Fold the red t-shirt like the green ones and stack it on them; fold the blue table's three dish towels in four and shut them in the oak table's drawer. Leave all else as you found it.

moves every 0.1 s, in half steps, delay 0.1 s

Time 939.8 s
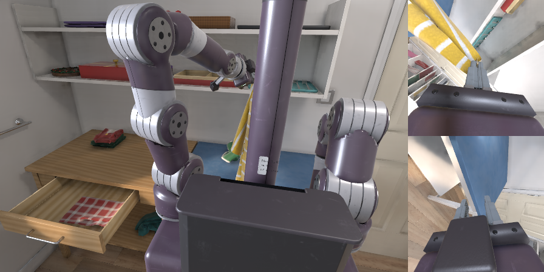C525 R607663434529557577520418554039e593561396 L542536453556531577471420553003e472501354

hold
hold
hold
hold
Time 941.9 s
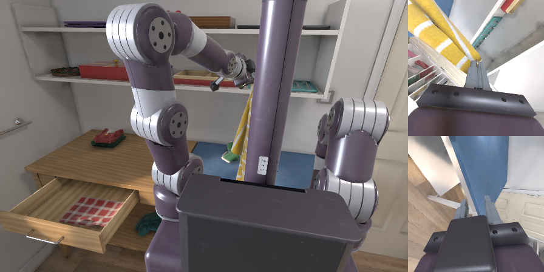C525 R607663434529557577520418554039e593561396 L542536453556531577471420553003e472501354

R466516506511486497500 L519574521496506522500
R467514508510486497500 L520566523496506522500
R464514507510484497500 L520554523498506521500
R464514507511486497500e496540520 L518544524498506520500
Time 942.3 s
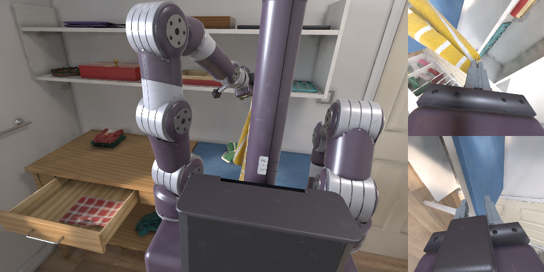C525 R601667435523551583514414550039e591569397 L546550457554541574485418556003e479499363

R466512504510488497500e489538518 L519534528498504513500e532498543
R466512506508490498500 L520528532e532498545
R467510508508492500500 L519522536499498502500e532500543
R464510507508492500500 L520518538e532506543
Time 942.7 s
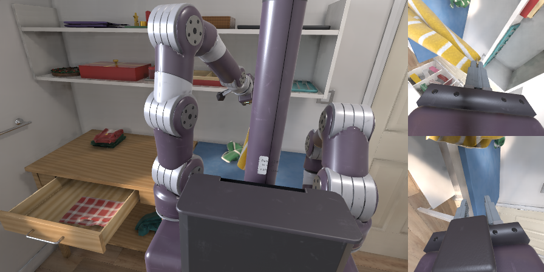C525 R594670437516545588508411544039e588576400 L551558464551548572496418558003e486499373

R464508507510490499500 L520514540501500502500e530508543
R464510507508490500500 L521512542501500502500e530508543
R464510505508492500500 L521510542
R464508507508492500500 L521508542500498500500
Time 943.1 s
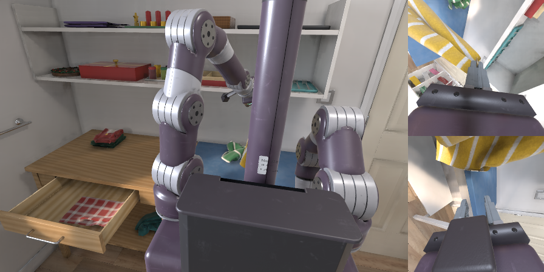C525 R587672438511540591505408540039e582582401 L555562472550549571497419558003e492500382

R464508507506490500500 L518506540501498502500
R462508507506490500500 L518506540
R461508510506490498500 L520504540
R459506510506490498500 L520504538
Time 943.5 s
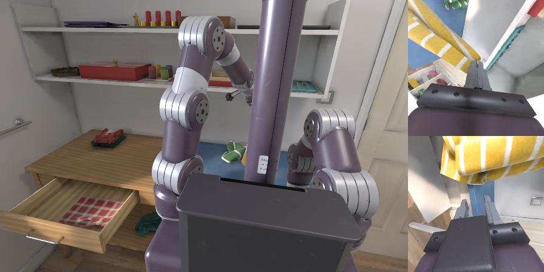C525 R579675440505534594502406534039e576588401 L560565483548550571498419559003e498503391

R459506510506490500500 L520502538
R460506512506492500500 L520502538
R460506512506490500500 L520500540502498499500
R462504512504490501500 L519498536
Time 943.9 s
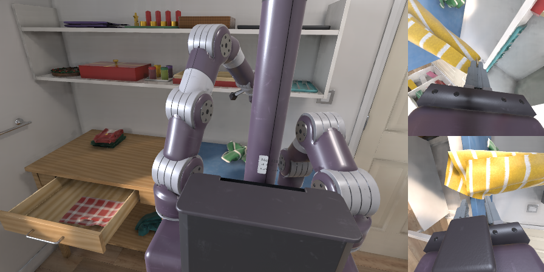C525 R570676443499530595499405530039e570592401 L565566492548551572498419559003e503507399

R476502505 L513496521
L504496505502500499500
hold
R499498498
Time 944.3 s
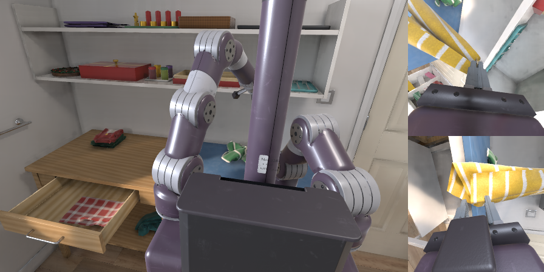C525 R565677445495528596499404528039e566593400 L568566497548550572497419558003e505509403

hold
hold
hold
hold
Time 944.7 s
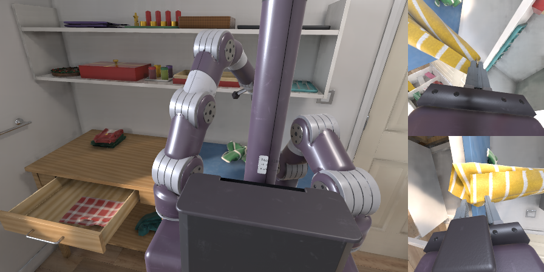C525 R565677445494528596499404528039e567593400 L568566497548550572497419558003e505509403

hold
hold
hold
hold
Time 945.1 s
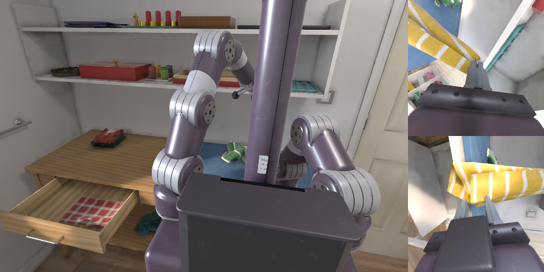C525 R565677445494528596499404528039e567593400 L568566497548550572497419558003e505509403

hold
hold
hold
hold
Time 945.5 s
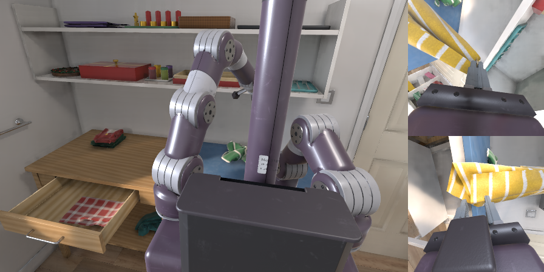C525 R565677445494528596499404528039e567593400 L568566497548550572497419558003e505509403

hold
hold
hold
hold
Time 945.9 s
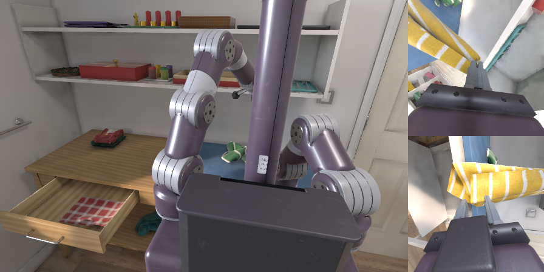C525 R565677445494528596499404528039e567593400 L568566497548550572497419558003e505509403

hold
hold
hold
hold
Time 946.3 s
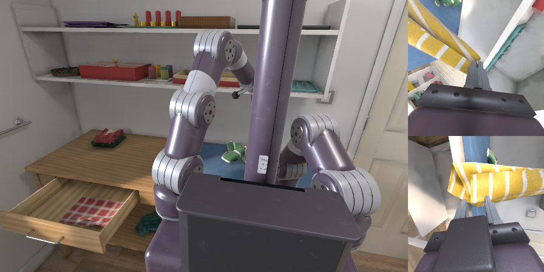C525 R565677445494528596499404528039e567593400 L568566497548550572497419558003e505509403

hold
hold
hold
hold
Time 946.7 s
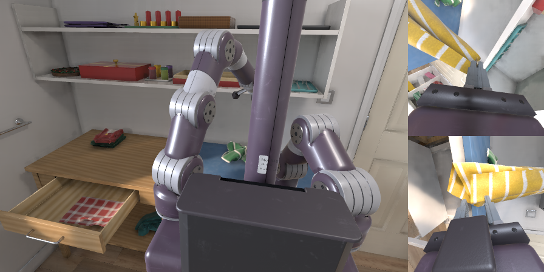C525 R565677445494528596499404528039e567593400 L568566497548550572497419558003e505509403

hold
hold
hold
hold
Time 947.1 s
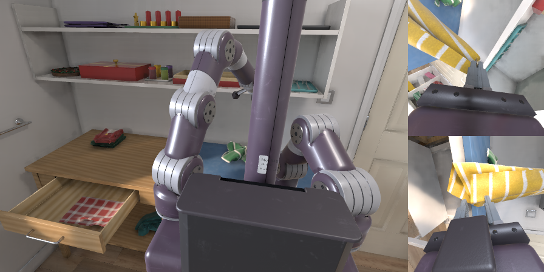C525 R565677445494528596499404528039e567593400 L568566497548550572497419558003e505509403

hold
hold
hold
hold
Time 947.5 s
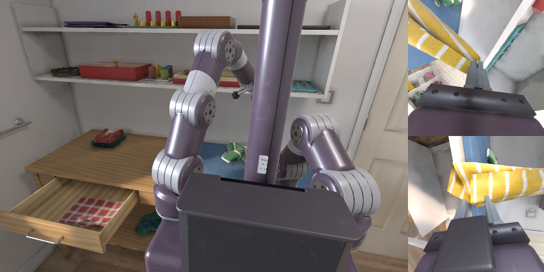C525 R565677445494528596499404528039e567593400 L568566497548550572497419558003e505509403

hold
hold
hold
hold
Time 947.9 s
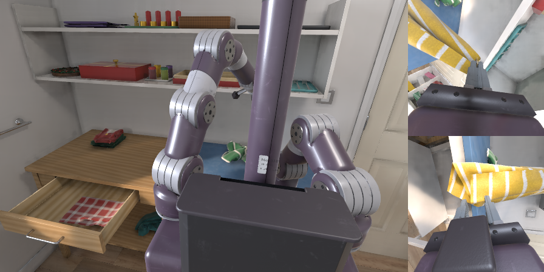C525 R565677445494528596499404528039e567593400 L568566497548550572497419558003e505509403

hold
hold
hold
hold
hold
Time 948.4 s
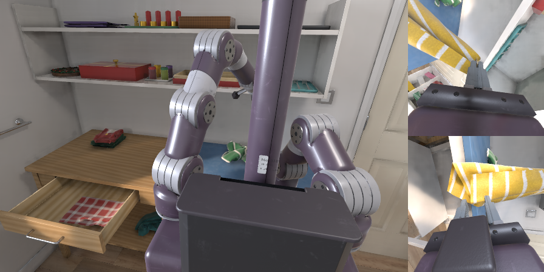C525 R565677445494528596499404528039e567593400 L568566497548550572497419558003e505509403

hold
hold
hold
hold
